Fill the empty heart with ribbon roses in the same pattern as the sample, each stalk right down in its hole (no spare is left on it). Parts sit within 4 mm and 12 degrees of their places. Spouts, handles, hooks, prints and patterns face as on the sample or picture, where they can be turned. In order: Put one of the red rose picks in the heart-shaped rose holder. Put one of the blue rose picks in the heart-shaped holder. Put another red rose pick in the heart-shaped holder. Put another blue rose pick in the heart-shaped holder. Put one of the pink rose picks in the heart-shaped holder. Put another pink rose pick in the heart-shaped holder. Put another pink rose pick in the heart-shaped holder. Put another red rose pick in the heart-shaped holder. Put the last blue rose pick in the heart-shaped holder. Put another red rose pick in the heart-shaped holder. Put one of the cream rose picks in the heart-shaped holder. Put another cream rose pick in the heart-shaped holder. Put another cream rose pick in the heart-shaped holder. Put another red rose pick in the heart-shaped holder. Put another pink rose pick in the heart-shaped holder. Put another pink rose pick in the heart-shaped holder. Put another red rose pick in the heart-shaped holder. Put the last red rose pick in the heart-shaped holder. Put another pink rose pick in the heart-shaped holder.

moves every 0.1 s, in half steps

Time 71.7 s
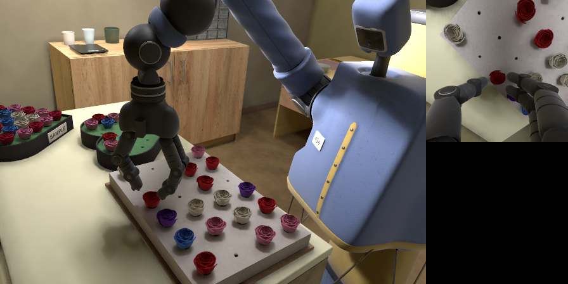C526 R477594394502600499598498481037t500470677i515529678m485529678e501485502

R501526498
R504524498
R503518500
R501514498
hold
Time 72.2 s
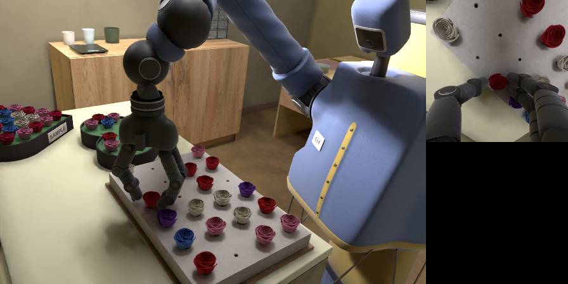C526 R477600394502600499598497481037t500470677i515529678m485529678e498489502

R503500500
hold
hold
Rt500505500i500496500m500496500
Rt500506500i500495500m500495500
Rt500506500i500495500m500495500
